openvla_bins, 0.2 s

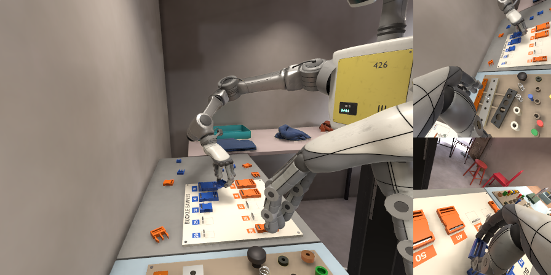R 64 165 810, 4 97 25, 56 18 -81, 33, tips 14 24 134, 26 73 135, 8 74 135, -11 47 60. L 140 103 225, 4 97 23, 74 13 -66, 104, tips 9 10 133, 25 -112 135, 6 -113 135, -11 -113 131. Base. Camera 1224, -4 -97 -23

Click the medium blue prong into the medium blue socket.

129 145 98 131 180 140 46 127 128 128 128 128 128 128 128 128 128 128 128 128 128 128 128 128 128 255 128 128 128 128 128 128 128 128 128 128 128 128 128 128 128
